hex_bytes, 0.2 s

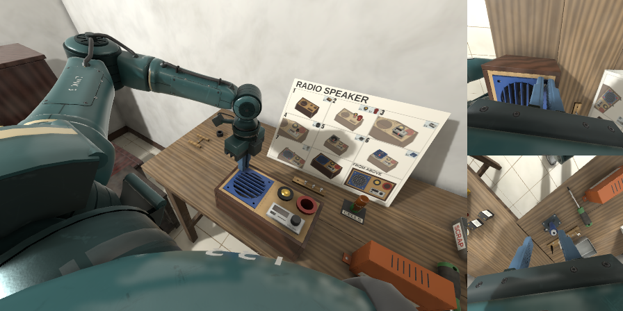R 531 254 -102, 0 100 1, -52 -1 85, 49. L 30 403 361, 0 100 0, 70 0 72, 8. Base. Head 37 45. Camera 1317, 0 71 71, 100 0 0

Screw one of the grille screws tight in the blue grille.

8008008008008008008E77FB8298008027FFDA9FFF800800800800800
